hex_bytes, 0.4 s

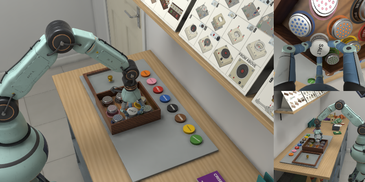R -75 1112 1240, -1 100 4, 73 -2 69, 51, tips 0 -32 146, 30 17 146, -29 17 146. Base. Camera 2052, -3 62 78, 100 5 0

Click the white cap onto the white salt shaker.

7FC803833800800800BF2800800800800800800800800800800800800
